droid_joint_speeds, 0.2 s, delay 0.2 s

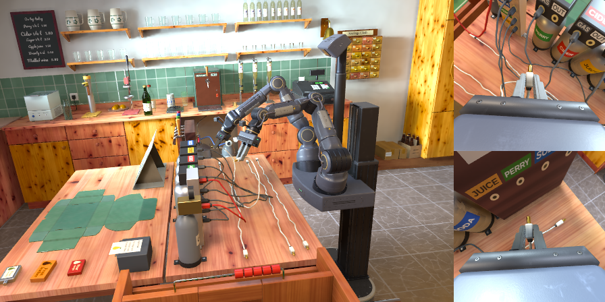R joints 15 25 8 97 -63 35 61, 573 -367 175, 50 -27 -83, -48 -88 0, 15. L joints -86 70 -98 102 42 54 16, 488 98 263, 49 28 -83, 52 -86 2, 15. Torso joints 496. Base. Camera 684 1579 823, -8 -94 -33, -99 11 -5

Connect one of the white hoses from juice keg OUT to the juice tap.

[0.16, 0.06, 0.20, -0.11, 0.22, -0.07, -0.56, 1.00, 0.18, 0.09, 0.28, -0.63, 0.05, 0.13, 0.04, 1.00, -0.005, 0.000, 0.000, 0.00]
